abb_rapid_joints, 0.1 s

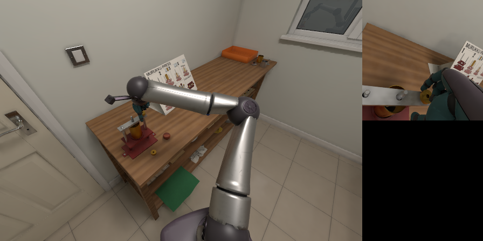R joints 31 60 101 92 -91 80 60, 572 189 197, 0 0 -100, 99 11 0, 27, tips 15 20 124, 17 80 126, 7 43 74, -10 40 66, -21 39 60. Torso joints 618. Base. Camera 23 134 649, 70 -19 -68, -26 -97 0
MoveAbsJ [31.2,59.7,101.4,91.7,-90.9,79.8,60.4], vmax, fine, tool0;
g_MoveTo 27.0;
Set_thumb [15.2,19.7,124.1];
Set_index [16.8,80.0,125.9];
Set_middle [6.6,43.3,73.9];
Set_ring [-10.0,40.3,65.8];
Set_little [-21.1,39.1,59.9];
Set_torso [618.3];
Set_base [0.0,0.0,0.0];

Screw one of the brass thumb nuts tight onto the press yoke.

MoveAbsJ [32.5,59.7,101.5,91.8,-90.8,79.7,59.7], vmax, fine, tool0;
g_MoveTo 26.6;
Set_thumb [15.3,19.5,124.1];
Set_index [15.2,79.4,125.6];
Set_middle [6.6,43.3,73.6];
Set_ring [-10.1,40.3,65.4];
Set_little [-21.6,39.2,59.3];
Set_base [0.1,0.0,0.0];
